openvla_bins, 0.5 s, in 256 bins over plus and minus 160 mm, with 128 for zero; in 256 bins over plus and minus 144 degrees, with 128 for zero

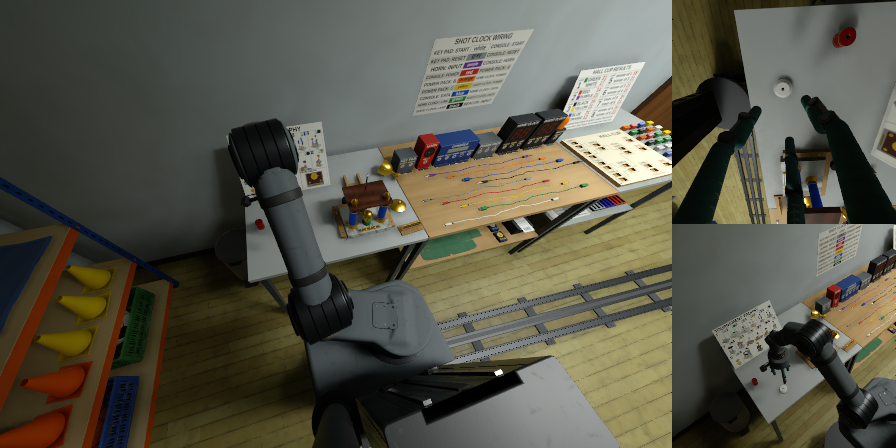R -185 5 817, 0 55 83, -82 -48 32, 71. Base. Head -17 56. Camera 1614, 0 -56 -83

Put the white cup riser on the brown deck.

119 174 191 128 126 125 142 128 128 128 128 128
